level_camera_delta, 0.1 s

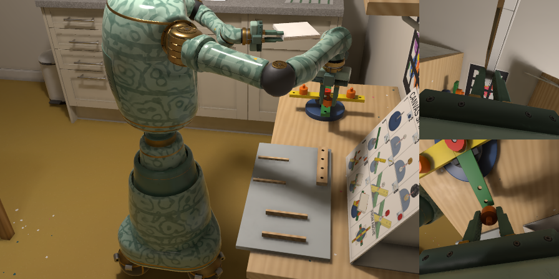R 354 753 1269, -1 100 1, 92 1 -40, 28. L 250 695 1688, 100 3 -4, 3 -100 1, 15. Base. Camera 870, -3 57 82, 100 5 0

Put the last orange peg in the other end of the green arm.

R510499542500500499490 L500500500500500500492 B500500500
